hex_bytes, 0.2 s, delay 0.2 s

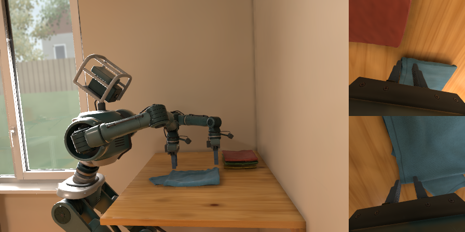R -23 407 1343, 0 100 1, -15 1 -99, 33. L 196 398 1329, -2 98 -18, -14 -18 -97, 29. Base. Camera 451, -1 11 99, 100 6 0

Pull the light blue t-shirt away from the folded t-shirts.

80280082A800800800B257E57FE839800800800BC7800800800
